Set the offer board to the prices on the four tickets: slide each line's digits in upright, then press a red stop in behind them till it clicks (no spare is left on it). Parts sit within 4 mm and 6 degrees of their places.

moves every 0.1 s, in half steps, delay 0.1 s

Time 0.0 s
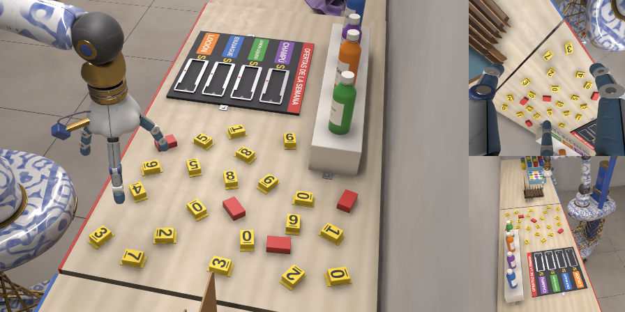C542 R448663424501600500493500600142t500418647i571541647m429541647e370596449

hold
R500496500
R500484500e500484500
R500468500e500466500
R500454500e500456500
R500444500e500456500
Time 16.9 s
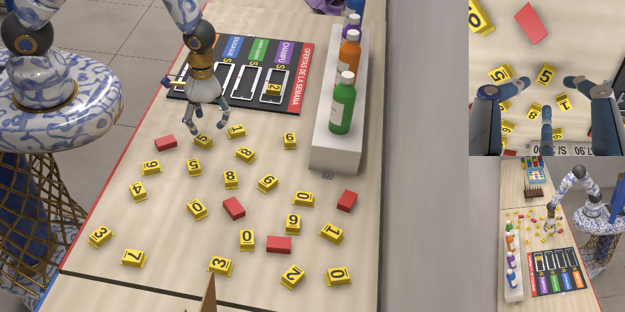C542 R475717513501600500566499575061t500461647i534519647m467519647e431585524

R414498408499522503500
R413498410499524503500
R415500410500524500500
R415500410500524500500
R418500413499522503500
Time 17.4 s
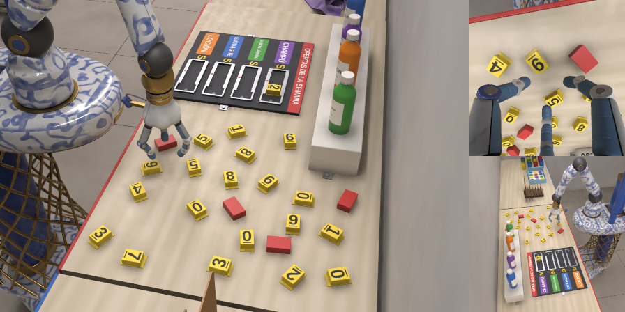C542 R452717488501600500580499559061t500461647i534519647m467519647e422581508

R427502422499522503500
R445510441498516501500
R462516461498512501500
R481516480
R492510492
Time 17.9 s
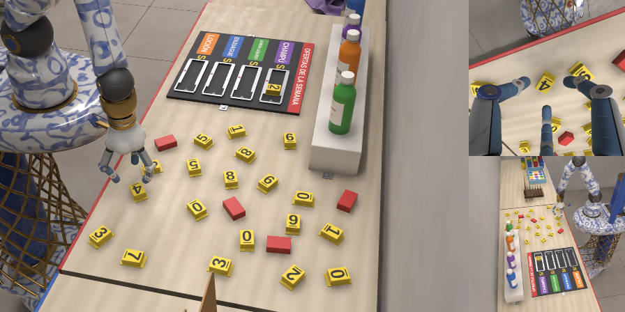C542 R437719472500600500589500546061t500461647i534519647m467519647e419581498

R499502498500500500500
R500500500
hold
hold
R502514490500504500500
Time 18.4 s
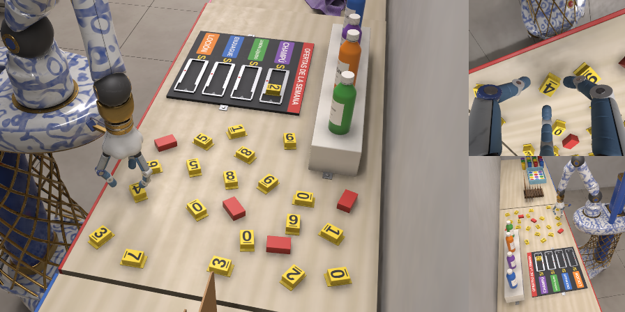C542 R437720472500600500589500546061t500461647i534519647m467519647e419582497

R505530481500506500500
R504538483
R501536493
R500524500
R500512500
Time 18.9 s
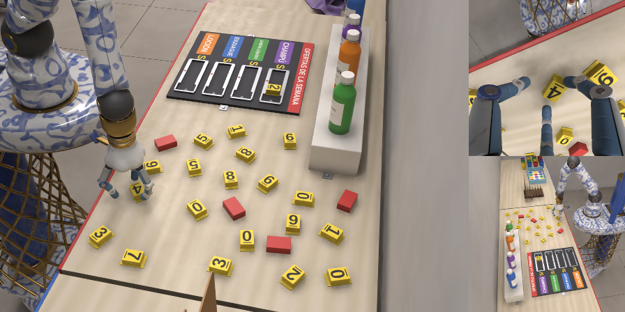C542 R437728469500600500590500544061t500461647i534519647m467519647e424588490

R500504500
hold
hold
Ri491495500m509495500
Ri492496501m508495501
Ri492496501m508495501
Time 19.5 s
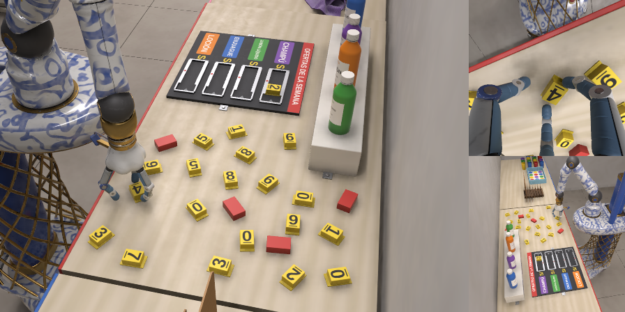C542 R437728469500600499590500544053t500461647i529516647m472516647e424588489

Ri491495500m509495500
Ri491495500m510495499
Ri490495499m511496498
Ri488496498m512497498
Ri488497498
Ri488498498
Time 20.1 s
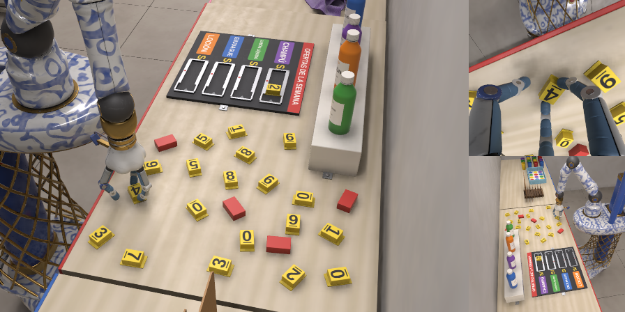C542 R438728469500600500590500544048t500461647i526512650m475512649e424588489

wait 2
R502484504
R508466510500498500500e496478543
R527452528500492500500e497472566
R549450549500488500500e495472578
R568462569498482501500
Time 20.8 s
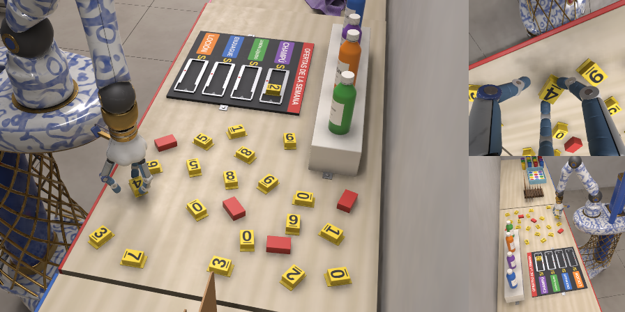C542 R441721473500600500588500547048t500461647i526512650m475512650e422582501

R582480583500476500500
R590492591501474502500
R590498591500474500500
R590500592500472500500
R590500592502472499500
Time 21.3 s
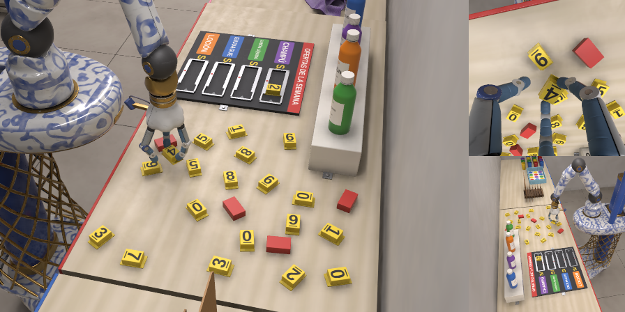C542 R463717496500600499576501565048t500461647i526512650m475512650e429584518

R590500592502474499500
R590500591501474497500
R590500591501474497500
R591500590502472499500e535534548
R592500592502472499500
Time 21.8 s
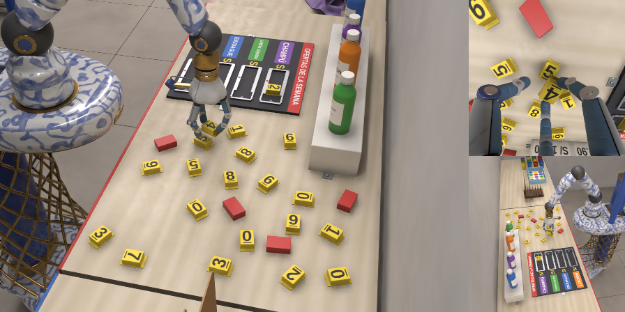C542 R486717520500600499558501581048t500461647i526512650m475512650e438591531

R590500592501474497500
R590500591501474497500
R590500591501474497500
R586500588502474499500
R581500581502476499500
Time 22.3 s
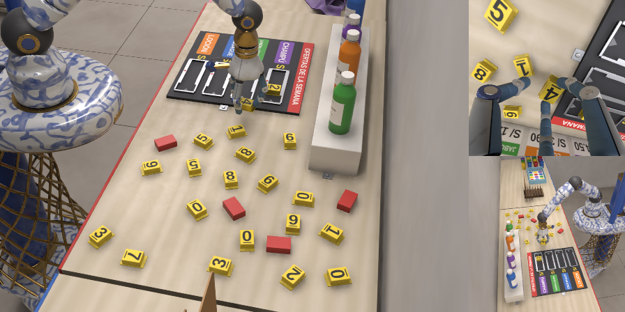C542 R510717545500600499537501593048t500461647i526512650m475512650e447605541

R566500566501482497500
R551502550501486497500
R533504532501490497500
R520508516
R507508506
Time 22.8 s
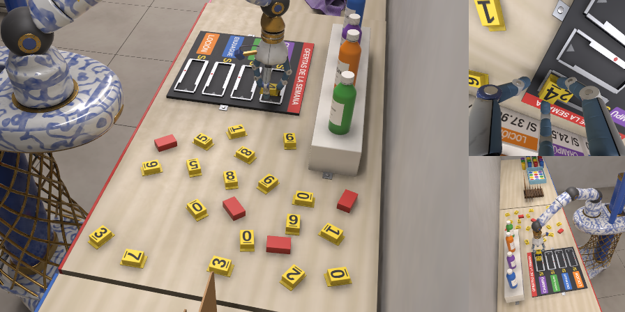C542 R523717559500600500523501597048t500461647i526512650m475512650e453617545

R503506501
R500504500
R499502498500498500500
hold
hold
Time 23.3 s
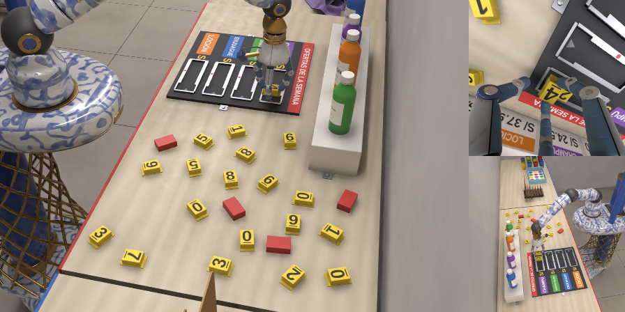C542 R524719559500600500522500597048t500461647i526512650m475512650e454617545

hold
R500506500
R500514500
R500520500
R500520500
R500518500
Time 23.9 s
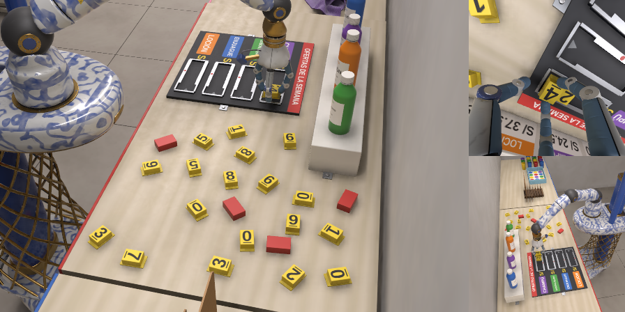C542 R524722559500600500522500597048t500461647i526512650m475512650e455619545

R500516500
R500512500
R500508500
hold
hold
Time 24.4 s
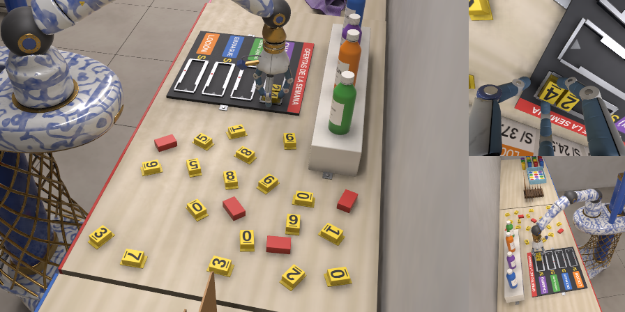C542 R524725559500600500522500597048t500461647i526512650m475512650e455621545

R500500506
R502500516
R506500530
R509500537
R508500536
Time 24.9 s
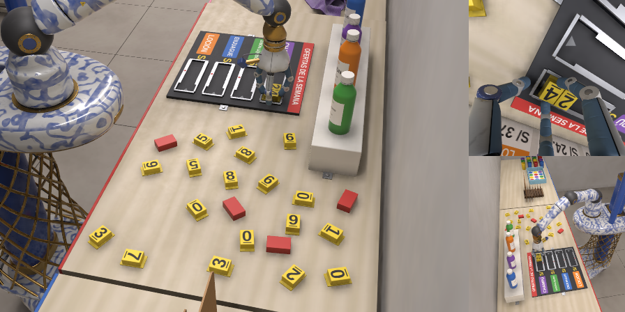C542 R525725564500600500522500597047t500461647i526512650m475511650e456624548

R506500526
R504500514
hold
hold
hold
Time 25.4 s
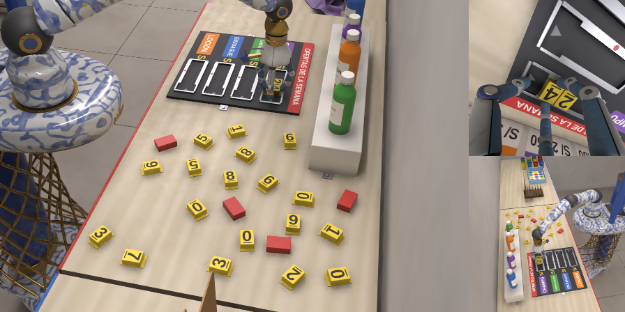C542 R526725568500600500522500597048t500461647i526512650m474511650e456626549

Ri494499499m506499499
R500498500i499500500m501500500
R500496500t500499500i501501500m499500500
R499494498t500498500i501501500m499501500
R499480498t500497500i502501499m498502499e493488505
R495466493500502500500t500496500i502502499m498502499e488476503
R478462472500510500500t500492500i507505498m493506498
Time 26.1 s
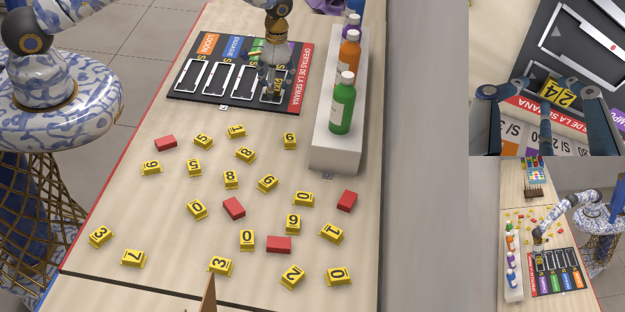C542 R526721568500600500523500597053t500458647i528513650m472513649e454623550

R458468446500520500500t500495500i508507498m492507498
R438480419500530500500t500498500i506505498m495506498
R426492405498538501500t500502500i502503498m498503499
R420498397499544503500t500504500m500501499
R418498396499546503500t500505500i499500500
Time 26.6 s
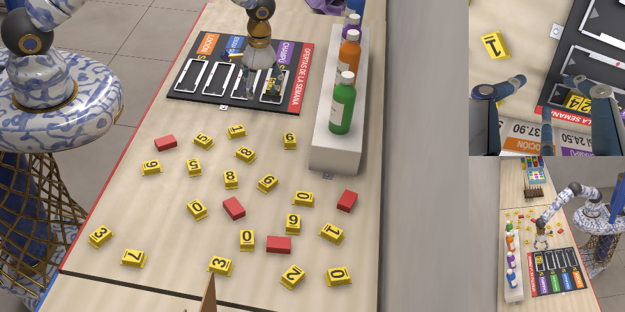C542 R510717547501600500549500587066t500455647i534519647m466519647e446604542

R418498396501544502500t500505500i499500500m501500500e467448468
R420500397498544501500t500504500e469456467
R420500397498544501500t500503500e472462464
R420500397499544503500
R420498397499544503500
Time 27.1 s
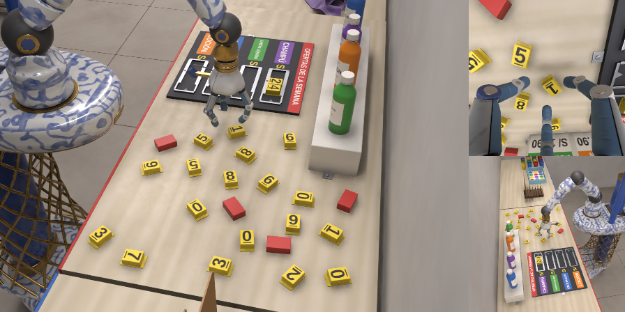C542 R489717520501600500579499561062t500461647i534519647m467519647e438592532

R421500398499544503500
R423500404501544502500
R431502412500540500500
R448510433498530501500
R466518455499520503500
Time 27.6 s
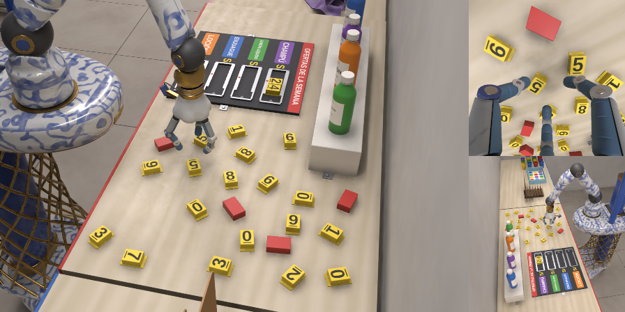C542 R471718496501600500596499529061t500461647i534519647m467519647e433587520

R483516479499510503500
R494508492500504500500
R499502498
hold
hold
R501514491
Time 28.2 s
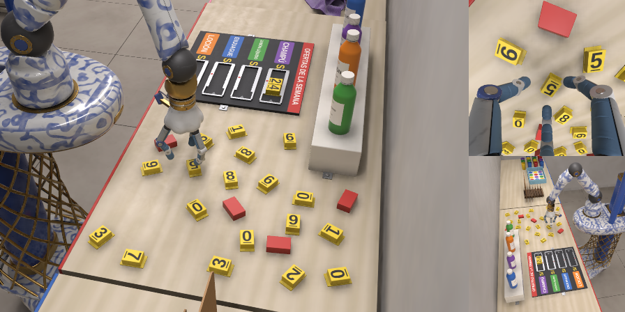C542 R469720493500600500597500524061t500461647i534519647m467519647e434588517

R502530484
R503538486
R502534495
R500524500
R500512500
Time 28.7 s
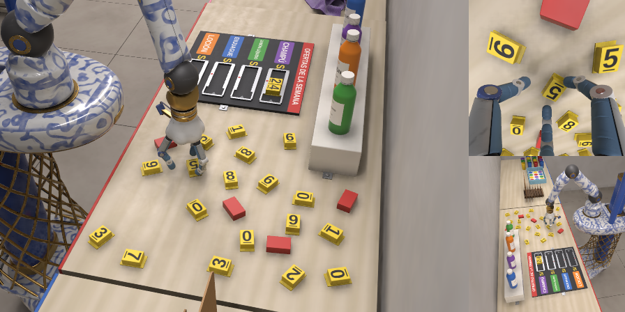C542 R469728491500600500597500524061t500461647i534519647m467519647e440593513

R500504500
hold
hold
Ri491495500m509495500
Ri492495501m508495501
Ri492495501m508495501
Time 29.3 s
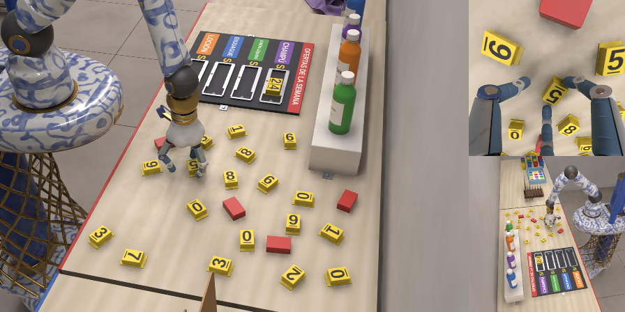C542 R469729491500600500597500524056t500461647i530517647m470517647e440593513

Ri491495500m509495500
Ri490495500m510495499
Ri489496499m511495498
Ri488497498m512496498
Rm512498498
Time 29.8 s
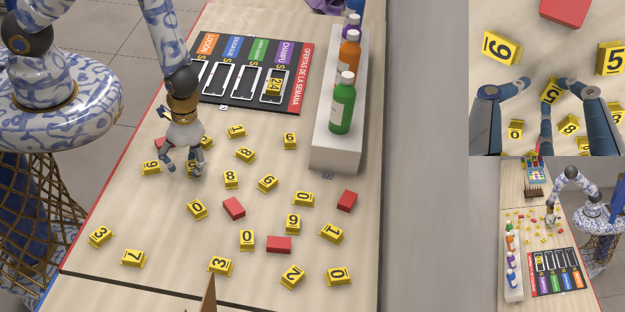C542 R470728491500600500597500524048t500461647i526512649m474512649e440593513

hold
hold
R502484504
R508466510498496501500
R526452531498488501500e480478545
R545450555500478500500e484482554
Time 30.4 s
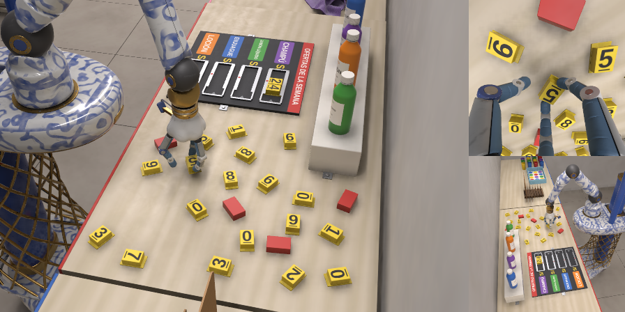C542 R472722493500600499596500528048t500461647i526512650m474512650e437590518

R565462579500464500500e495496556
R577480596500454500500
R584492604500452500500
R584498604500452500500
R584500604502450499500
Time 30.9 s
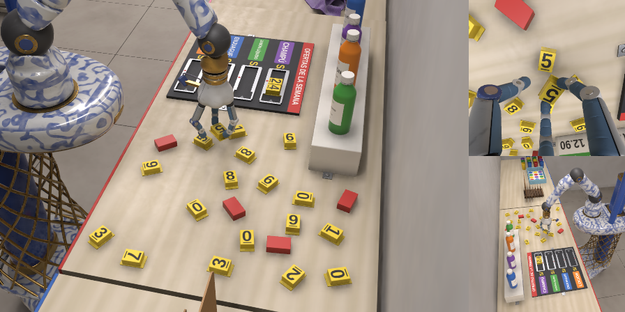C542 R491717518500600499579501562048t500461647i526512650m474512650e439593531

R584500604502450499500
R584500604502450499500
R584500604502450499500e532552541
R582500598501454497500
R575500592501458497500
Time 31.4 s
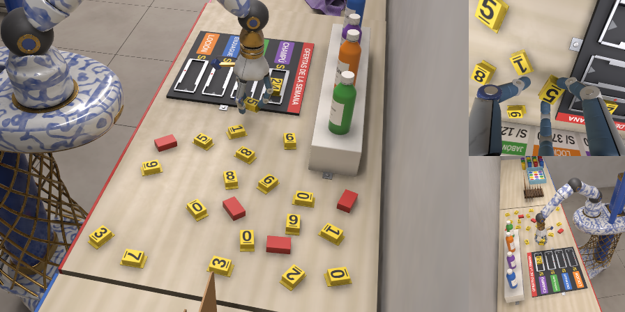C542 R513717546499600499544501590047t500461647i526512650m474512650e448606542

R562500576501464497500
R547502556502472499500
R530506535502482499500
R517510519501490497500
R508510508
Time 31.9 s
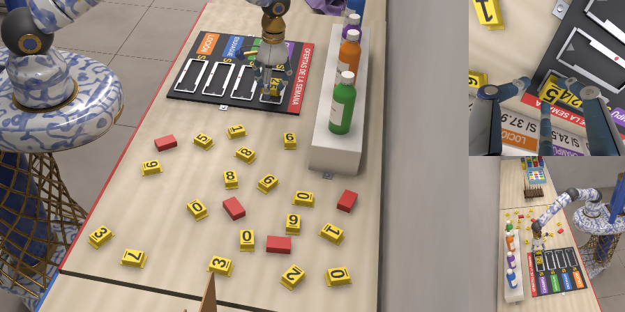C542 R523718559500600499523501597047t500461647i526512650m474512650e453617546

hold
R500504500
hold
hold
hold
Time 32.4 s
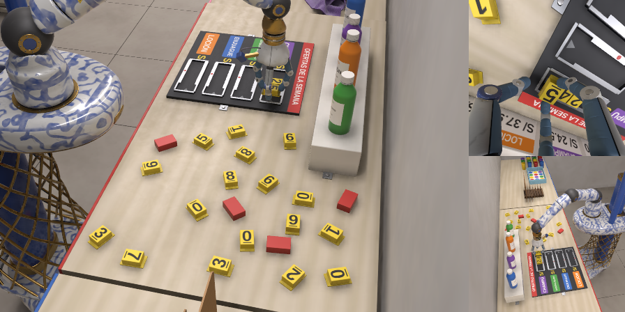C542 R524719560501600500523500597047t500461647i526512650m474512650e453618546

R501506497
R501514497
R502520499
R500520500
R500518500
R499516498
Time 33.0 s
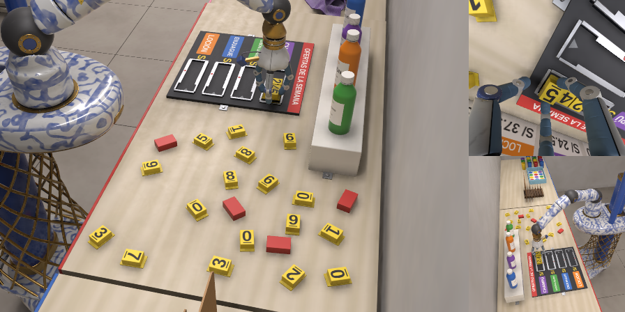C542 R524723560501600500523500597047t500461647i526512650m474512650e455620546

R500512500
R500508500
hold
hold
R500500506
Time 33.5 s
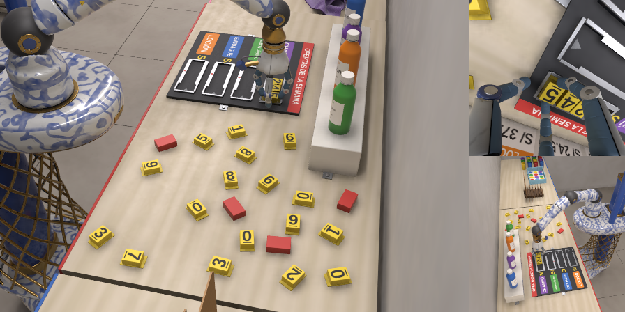C542 R524726560501600500523500597047t500461647i526512650m475512650e455621546

R504500516
R508500529
R510500539
R507500538
R504500526
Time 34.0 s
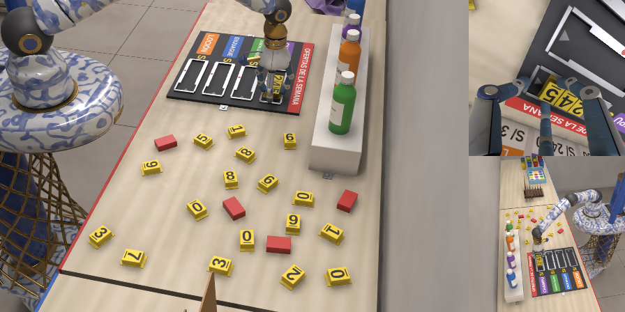C542 R526725567501600499523500597047t500461647i526512650m475511650e455625549

R503500512
hold
R501500502
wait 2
Ri490498498m510498498
R500498500i496499499m504500499
Ri501500500m499500500
